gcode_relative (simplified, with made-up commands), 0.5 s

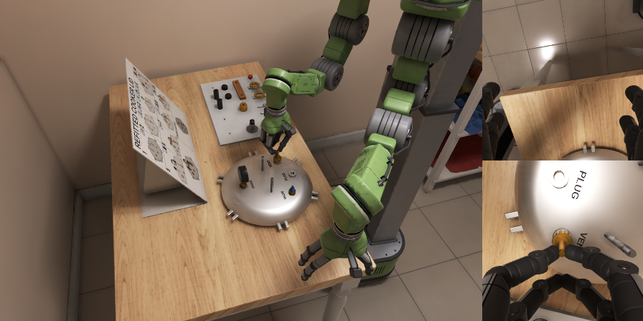R 392 67 871, 0 0 -100, 90 44 0, 3, tips 18 -9 145, 18 9 145, -18 4 146, -18 -6 147. L 356 552 938, 0 -1 -100, 100 -8 0, 126, tips 18 74 147, 18 -74 147, -18 -74 147, -18 74 147. Base. Camera 613 937 1730, -8 -69 -72, -99 15 -3

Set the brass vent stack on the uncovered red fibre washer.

T1 G91 G1 X-7.5 Y-1.5 Z0.7 A0.0 B0.4 C-24.7 S0.0
T1 M100 (index) -1.0 -1.0 0.0
